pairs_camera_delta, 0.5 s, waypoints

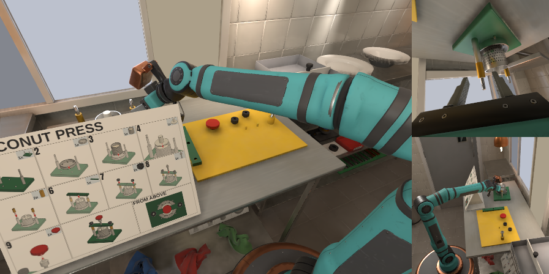R -218 -101 711, -76 24 60, -37 59 -72, 52. Base. Camera 533, 1 -77 -64

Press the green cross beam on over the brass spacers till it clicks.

position x=+103 y=+12 z=-16 rotation rx=-15.3 ry=+31.8 rz=-2.4 grip=-1 | base forward=+0 left=+0 turn_left=+0.0
